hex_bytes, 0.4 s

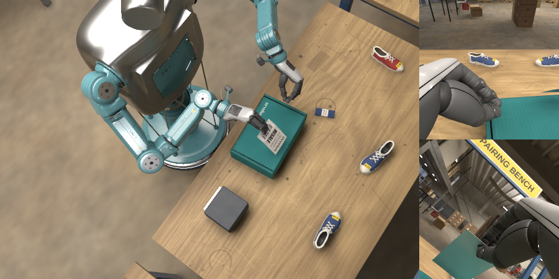R 18 1397 496, 67 62 -41, 53 -79 -31, 0, tips 15 39 124, 20 50 125, 4 50 125. L 104 1435 620, -18 77 -62, -96 0 28, 0, tips 15 -42 124, 22 -52 125, 5 -50 125. Base. Camera 2398, -11 94 31, 99 12 0

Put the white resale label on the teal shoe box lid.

91B7B87F1758807827FEA800800800800800800800800800800800800800800800FFF800800800800800800800800800800800800
